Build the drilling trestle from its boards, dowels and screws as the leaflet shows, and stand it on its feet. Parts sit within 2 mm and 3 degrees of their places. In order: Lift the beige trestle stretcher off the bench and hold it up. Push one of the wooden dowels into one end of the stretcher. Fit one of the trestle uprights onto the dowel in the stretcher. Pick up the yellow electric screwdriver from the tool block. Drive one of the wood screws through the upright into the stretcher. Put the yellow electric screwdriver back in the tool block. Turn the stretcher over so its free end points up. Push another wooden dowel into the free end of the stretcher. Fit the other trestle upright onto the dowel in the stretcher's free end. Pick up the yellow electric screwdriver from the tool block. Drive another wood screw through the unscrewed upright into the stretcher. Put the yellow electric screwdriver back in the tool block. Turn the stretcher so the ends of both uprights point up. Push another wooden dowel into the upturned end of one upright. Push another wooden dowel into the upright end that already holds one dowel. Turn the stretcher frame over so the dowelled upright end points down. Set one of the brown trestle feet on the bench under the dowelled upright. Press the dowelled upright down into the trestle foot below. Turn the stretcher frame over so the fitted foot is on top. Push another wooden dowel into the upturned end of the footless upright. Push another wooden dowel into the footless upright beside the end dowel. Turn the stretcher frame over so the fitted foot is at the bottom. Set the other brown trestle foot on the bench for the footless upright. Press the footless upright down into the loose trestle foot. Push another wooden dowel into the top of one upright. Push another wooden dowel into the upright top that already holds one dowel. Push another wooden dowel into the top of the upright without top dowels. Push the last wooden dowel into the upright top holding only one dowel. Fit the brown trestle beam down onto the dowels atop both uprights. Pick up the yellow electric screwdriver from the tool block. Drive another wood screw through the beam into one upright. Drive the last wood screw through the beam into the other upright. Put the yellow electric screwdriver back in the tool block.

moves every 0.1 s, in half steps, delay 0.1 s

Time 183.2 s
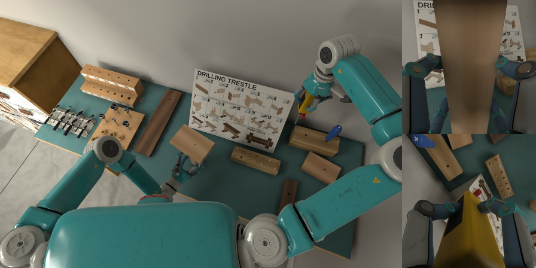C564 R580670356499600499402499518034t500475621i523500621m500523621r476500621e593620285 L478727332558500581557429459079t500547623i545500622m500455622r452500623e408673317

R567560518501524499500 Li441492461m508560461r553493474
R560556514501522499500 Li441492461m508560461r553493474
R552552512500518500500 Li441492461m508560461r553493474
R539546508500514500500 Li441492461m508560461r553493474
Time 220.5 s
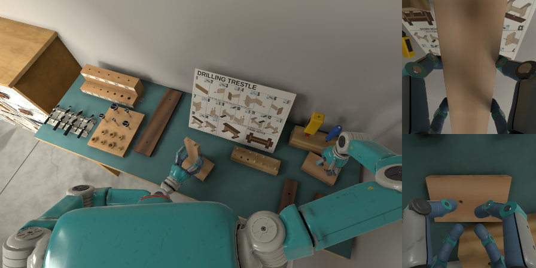C564 R613739326500600500483500599029t500473620i516500616m500516616r484500616e601636275 L478722331559500581443571541079t500548623i545500622m500455622r452500623e375714286

R501512499 Li440492461m507560462r553494474
R501524499m500507501e495510517 Li440492461m507560462r553494474
R501530499e494512522 Li440492461m507560462r553494474
R500530500501498501500 Li440492461m507560462r553494474
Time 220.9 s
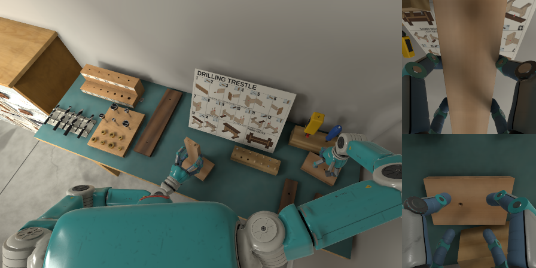C564 R613742326500600500483500599066t500460623i540500623m500539623r461500623e601637277 L478722331559500581443571542079t500548623i545500622m500455622r452500623e375714286

R500528497 Li440492461m507560462r553494474
R499524499 Li440492461m507560462r553494474
R501518499 Li440492461m507560462r553494474
R500516497 Li440492461m507560462r553494474
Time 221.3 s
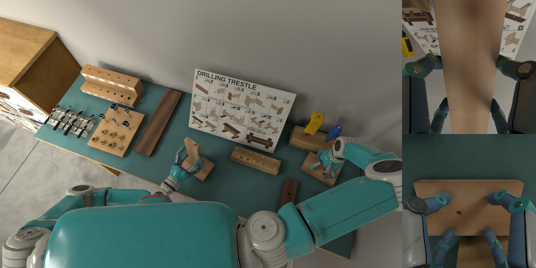C564 R613749326499600500482499598067t500459623i541500623m500540623r460500623e600641280 L478722331559500581442571542079t500548623i545500622m500455622r452500623e375714286

R500516497m500501500 Li440492461m507560462r553494474
R500520497 Li440492461m507560462r553494474
R498520487r499500501 Li440492461m507560462r553494474
R498520479m500502501 Li440492461m507560462r553494474
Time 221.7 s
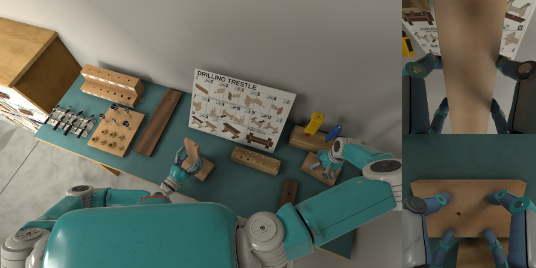C564 R613750326500600501482499598067t500459623i541500622m500540623r460500622e600641281 L478722331559500581443571542079t500548623i545500622m500455622r452500623e375714286

R497520470497500500500 Li440492461m507560462r553494474
R495520463 Li440492461m507560462r553494474
R494520459t500497501 Li440492461m507560462r553494474
R495520461t500496501i502500502 Li440492461m507560462r553494474
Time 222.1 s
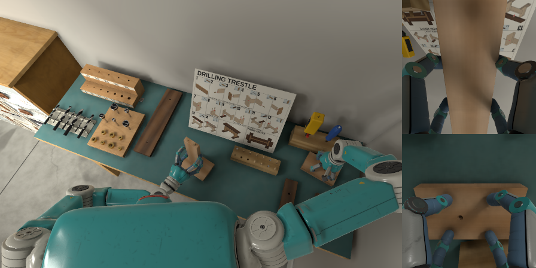C564 R613749324500600502482498598069t500462623i539500622m500544623r459500623e601640278 L478722331559500581443571541079t500548623i545500622m500455622r452500623e375714286

R495520461t500495501i503500502m500495500 Li440492461m507560462r553494474
R497520459t500494501m500494500r501500501 Li440492461m507560462r553494474
R500518467t500494501i505500502 Li440492461m507560462r553494474
R500514476t500499500i502500500m500492500 Li440492461m507560462r553494474
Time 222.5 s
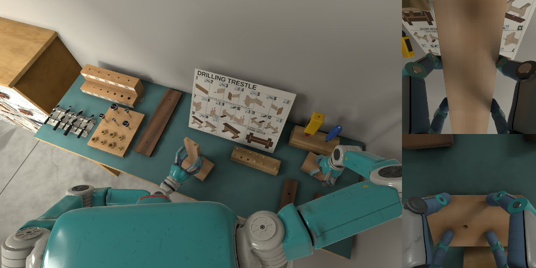C564 R612750319501600503482497598074t500459623i540500624m500546623r458500623e602638275 L478722331559500581443571541079t500548623i545500622m500455622r452500623e375714286

R499504483t500501499i500500499m500490500r502500501 Li440492461m507560462r553494474
R498492485i499500499m500489500 Li440492461m507560462r553494474
R499480489t500502500m500491500r502500501 Li440492461m507560462r553494474
R500472497m500497500 Li440492461m507560462r553494474
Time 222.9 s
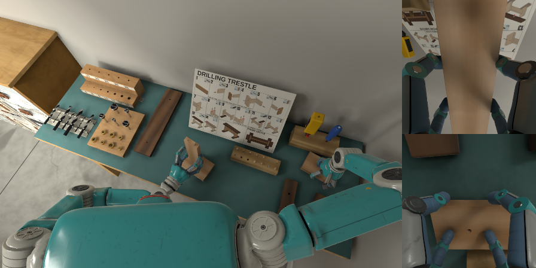C564 R612749317500600501482499598068t500458623i541500623m500540623r459500623e602637274 L478722332559500581443571541079t500548623i545500622m500455622r452500623e375714286

R499480499m500503500 Li440492461m507560462r553494474
R500492500r500500499 Li440492461m507560462r553494474
Rm500504500 Li440492461m507560462r553494474
Li440492461m507560462r553494474
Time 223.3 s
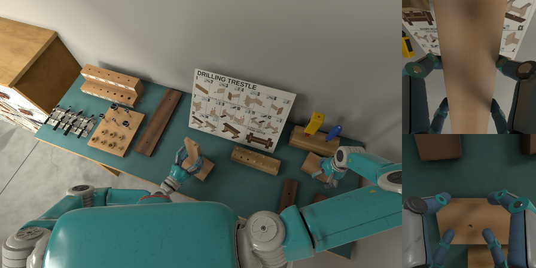C564 R612746316500600500482500598066t500460623i541500623m500539623r460500624e602636272 L478722332559500581442570542079t500548623i545500622m500455622r452500623e375714286

Rt500496500i503500500m500505500r496500500 Li440492461m507560462r553494474
R500494497t500488500i512500500m500513500r487500500 Li440492461m507560462r553494474
R500490500t500480500i520500500m500521500r480500500 Li440492461m507560462r553494474
R500482503t500475500i526500500m500526500r474500500 Li440492461m507560462r553494474
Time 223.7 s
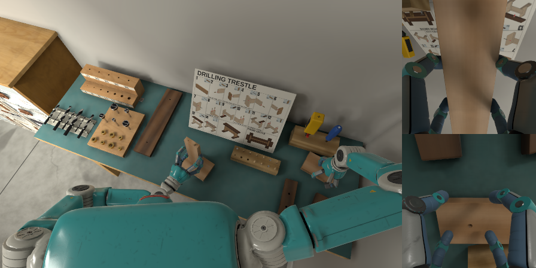C564 R612745316500600500482500598080t500453623i546500624m500546623r454500623e602635272 L478722332559500581442571541079t500548623i545500622m500455622r452500623e375714286

R500476503t500473497i528500497m500528497r472500497 Li440492461m507560462r553494474
R502474504t500478495i524500494m500524494r475500494 Li440492461m507560462r553494474
R502476507t500484494 Li440492461m507560462r553494474
R500482506 Li440492461m507560462r553494474
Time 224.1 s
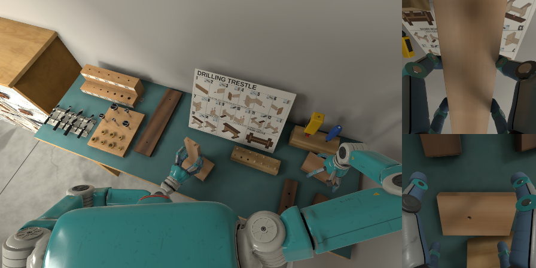C564 R612740318500600500482500598126t500421620i579500620m500579620r421500620e602633269 L478722331559500581442570542079t500548623i545500622m500455622r452500623e375714286

R499488504r497500498 Li440492461m507560462r553494474
Rt500500499i502500499 Li440492461m507560462r553494474
R500496500i501500499 Li440492461m507560462r553494474
Li440492461m507560462r553494474
